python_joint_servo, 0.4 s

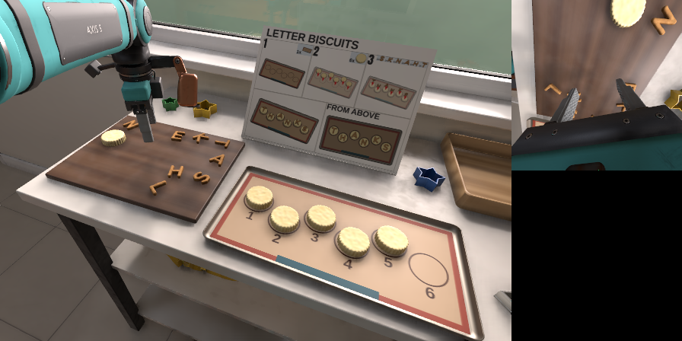R joints -21 4 96 0 80 82, 654 230 95, 0 -1 -100, 87 50 -1, 69. Camera 204 -164 448, 73 21 -65, 32 -95 4
arm.servo_j([-0.373, 0.070, 1.672, -0.008, 1.401, 1.424])
arm.gripper.move(0.069)

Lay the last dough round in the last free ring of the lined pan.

arm.servo_j([-0.513, 0.169, 1.575, -0.001, 1.397, 1.562])
